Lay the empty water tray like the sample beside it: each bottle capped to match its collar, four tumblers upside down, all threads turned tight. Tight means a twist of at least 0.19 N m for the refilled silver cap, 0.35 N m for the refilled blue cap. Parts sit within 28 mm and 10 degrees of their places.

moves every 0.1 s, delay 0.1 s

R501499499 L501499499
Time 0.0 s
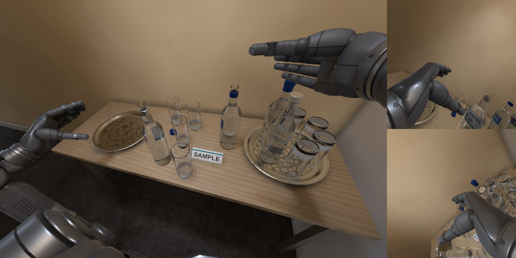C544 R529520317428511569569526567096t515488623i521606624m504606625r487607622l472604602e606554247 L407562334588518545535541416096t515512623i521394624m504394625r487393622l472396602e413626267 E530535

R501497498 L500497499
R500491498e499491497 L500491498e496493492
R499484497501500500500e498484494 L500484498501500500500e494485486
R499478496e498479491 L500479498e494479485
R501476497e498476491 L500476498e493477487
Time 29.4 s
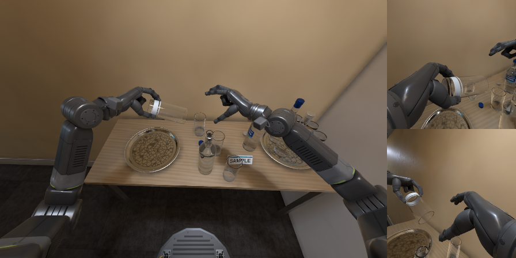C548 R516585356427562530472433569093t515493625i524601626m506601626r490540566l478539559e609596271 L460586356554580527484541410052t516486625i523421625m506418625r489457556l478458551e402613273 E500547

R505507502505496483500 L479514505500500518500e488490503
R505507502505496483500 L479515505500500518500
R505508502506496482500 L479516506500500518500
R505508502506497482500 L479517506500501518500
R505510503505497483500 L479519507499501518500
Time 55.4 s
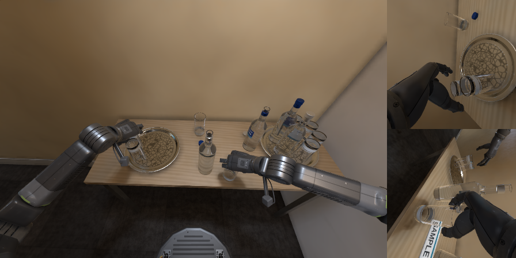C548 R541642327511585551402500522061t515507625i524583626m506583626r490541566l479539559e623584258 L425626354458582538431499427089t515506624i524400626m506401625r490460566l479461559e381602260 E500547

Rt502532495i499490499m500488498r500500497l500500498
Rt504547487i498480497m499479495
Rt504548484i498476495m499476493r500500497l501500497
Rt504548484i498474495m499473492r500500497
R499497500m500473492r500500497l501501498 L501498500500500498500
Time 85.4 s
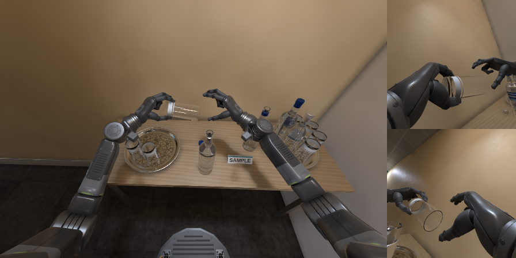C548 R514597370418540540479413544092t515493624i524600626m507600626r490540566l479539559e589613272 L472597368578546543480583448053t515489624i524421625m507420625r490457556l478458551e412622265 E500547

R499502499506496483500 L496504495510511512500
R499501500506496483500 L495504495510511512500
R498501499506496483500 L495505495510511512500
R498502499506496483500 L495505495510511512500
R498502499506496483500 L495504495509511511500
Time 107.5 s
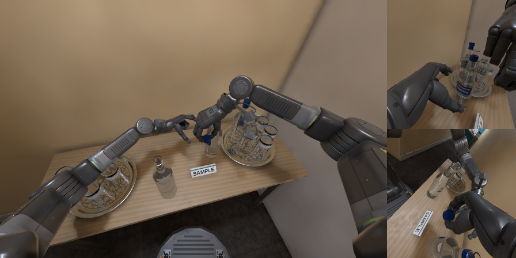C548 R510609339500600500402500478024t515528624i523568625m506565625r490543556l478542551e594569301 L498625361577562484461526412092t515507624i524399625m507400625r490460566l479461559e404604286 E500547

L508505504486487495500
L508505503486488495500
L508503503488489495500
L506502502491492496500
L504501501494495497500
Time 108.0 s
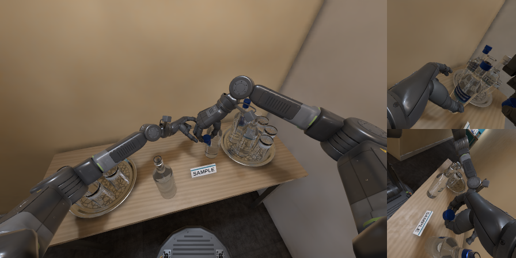C548 R510609339500600500402500478024t515528624i523568625m506565625r490543556l478542551e594569301 L502628364585551488483505402092t515507624i524399625m506400625r490460566l479461559e404602288 E500547

L502500500497497499500
hold
Rt503523493
L499499499
hold
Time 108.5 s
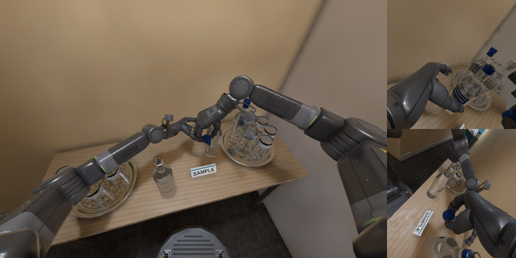C548 R510609339500600500402500478024t515528624i523568625m506565625r490543556l478542551e594569301 L504628364587548490488500401092t515507624i524399625m507400625r490460566l479461559e405603288 E500547

Li499500500r500501501
Lt500502500i498498500m499498500r500504511l500501504
Lt500504499i498496499m498496500r498489540l501499526
Lt500504499i498496499m498495500r495453553l497476546
Lt500503499m498496500r497435540l492441539
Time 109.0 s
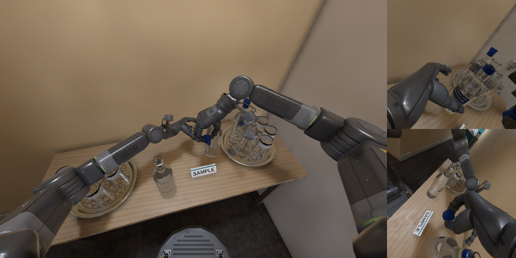C548 R510609339500600500402500478024t515527624i523567625m506565625r490543556l478542551e594569301 L503629365587548490488500401096t515509624i522397625m506398625r490463582l480463568e405603288 E500547

Lr499447515l491440517
Lm500499500r502477500l497464498
Lr501490498l501487495
Ll501493496
hold
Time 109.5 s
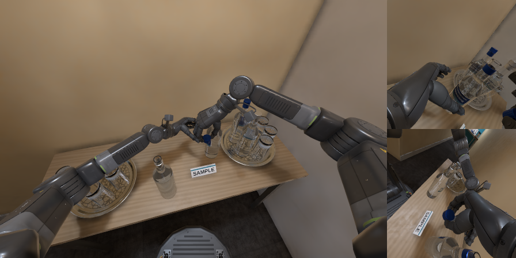C548 R510609339500600500402500478024t515527624i523567625m506565625r490543556l478542551e594569301 L503629365587548490488500401096t515512623i521394624m504394626r488397622l472401605e405603288 E500547

hold
hold
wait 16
R502494502500499500500 L504500498t500494502i500506502m500505500r500506500l500503502
R505487506500497500500 L508502498
R508476513500495500500 L515505497t500495501i500505501r500505500
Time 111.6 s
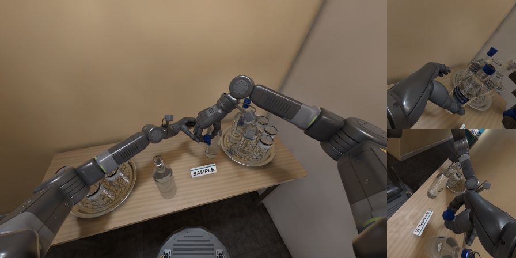C548 R510608339500600500403500477024t515527624i523567625m506565625r490543556l478542551e594569301 L504629364587548490488500401096t515511623i521396625m504395626r487395621l472396602e406603288 E500547

R511469519500493500500 L520506497t500496501m500499500l500502501
R514467524500491500500 L524507496t500488502i500505501m500501500
R515470528500490500500 L524508496t500498500i500501500
R515476532500490500500 L524508496t500493501i500504501m500503500
R514481533500491499500 L522507497t500507498i500497499m500501500
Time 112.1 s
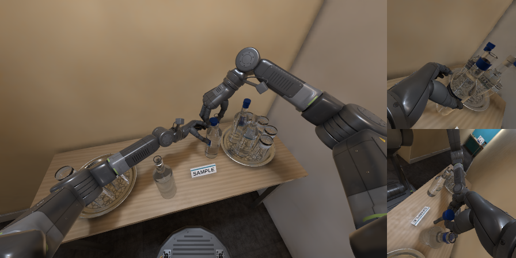C548 R517594350500600500407500464024t515527624i523567625m506565625r490543556l478542551e587561306 L515633363587548490488500401083t515499626i521403626m504399625r488400621l472400605e414607289 E500547

R510488525501493499500 L516505498t500506499
R506494516501495499500 L510503498
R503504507
R501511501t502524492m500490496 L501499498
R500516499e502506498
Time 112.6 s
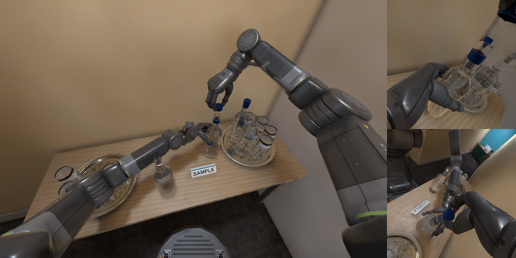C548 R522589362500600500411500453024t515527624i523567625m506565625r490543556l478542551e576556311 L522635362587548490488500401090t515506625i521401625m504400625r488400621l472400605e420609288 E500547

R500515499e501506499 L500499499
R500509499e501503499
hold
R499499498
R499499498
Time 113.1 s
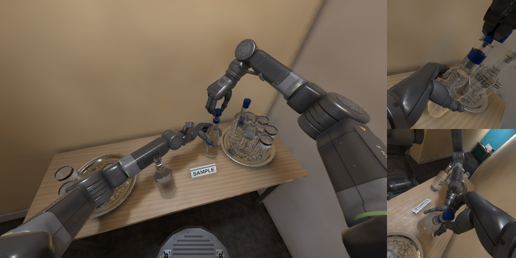C548 R522595362500600500411500454024t515527624i523567625m506565625r490543556l478542551e577558310 L522636362587548490488500401091t515506625i521400625m504400625r488400621l472400605e420609288 E500547

Lt500498500i500503500m500502500r500503500l500499500
Lt500496500i500505500m500505500r500506500l500501500
Li500505500l500502501
Lt500497500i500505500m500505500r500506500l500505502
Lt500497500i500505500m500505500r500506500l500505502
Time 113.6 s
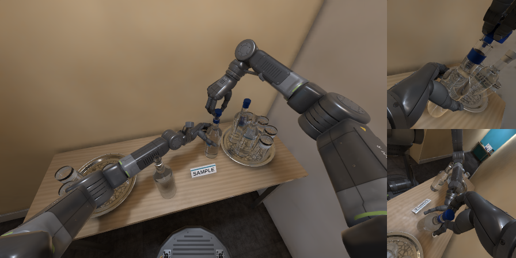C548 R522595362500600500411500454024t515527624i523567625m506565625r490543556l478542551e577558310 L522635362587548490488500401082t515503625i521405625m504404625r488405621l472403606e420609289 E500547

Lt500497500i500505500m500505500r500506500l500505502
Lt500497500i500505500m500505500r500506500l500506501
Lt500497500i500505500m500505500r500505500l500504500
Lt500497500i500501500m500505500r500501500l500502500
Lt500497500i500499500m500505500l499499499
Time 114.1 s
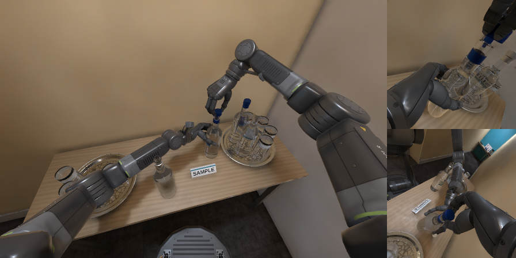C548 R522595362500600500411500454024t515527624i523567625m506565625r490543556l478542551e577558310 L522635362587548490488500401071t515498625i521412625m504411625r488412621l473415610e420609289 E500547

Lt500494500i500505500m500502499r500501500l499499498
Lt501474499i500515500m500506499r500504500
Lt503457493i499524498m500512498r500507500
Lt503452490i499526497m500514498r500508500
Lt504452489i499527496m500516498l500501500
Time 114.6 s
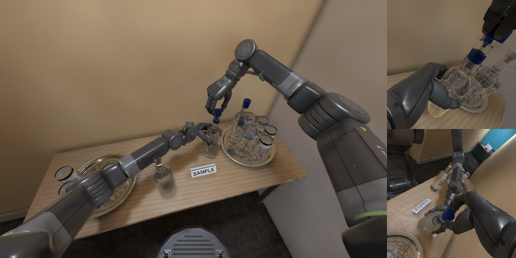C548 R522595362500600500411500454024t515527624i523567625m506565625r490543556l478542551e577558310 L522636362587548490488500401066t515495625i521414626m504413625r487413621l473416609e420609289 E500547

L499501499t504452488
L499504500r501508500
L499506500t503452488
L500507499
L500507499
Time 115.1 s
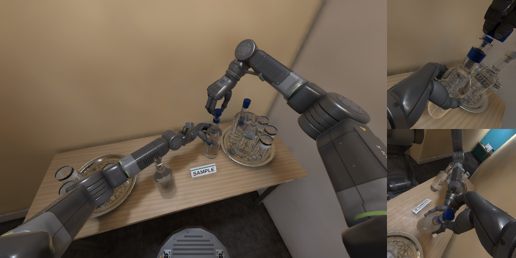C548 R522595362500600500411500454024t515527624i523567625m506565625r490543556l478542551e577558311 L522636363587548490488501401065t518494625i521414626m504414625r488414622l473417609e421609289 E500547

Lt498452488i499528495
L499507499
hold
R501499500500500501500
R502500502497500505500 Lt496451488i499526496m500513498
